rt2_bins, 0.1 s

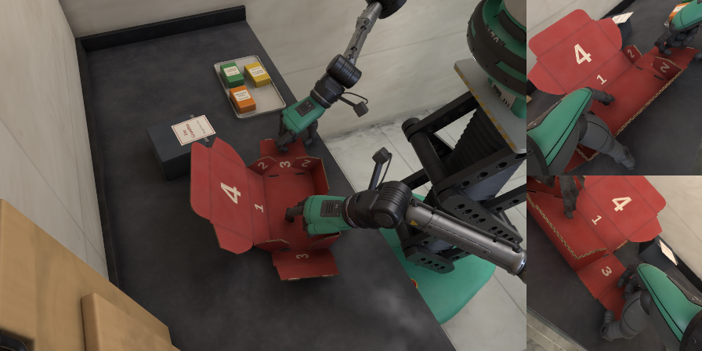R 456 -71 0, 11 4 -99, 93 34 12, 29, tips 17 16 107, 16 76 107, 6 44 75, -10 40 66, -22 39 60. L 448 152 19, -8 -23 -97, -93 36 -1, 96, tips 15 12 123, 24 -105 124, 6 -107 125, -10 -40 66, -21 -39 60. Base. Camera 632 571 743, -9 -61 -79, -99 15 0

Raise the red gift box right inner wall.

0 128 128 130 126 127 128 184 128 128 128 128 128 128 128 128 128 128 128 128 128 128 128 128 128 128 128 128 128 0 128 128 128 128 128 128 128 128 128 128 128 128 128 128 128 128 128 128
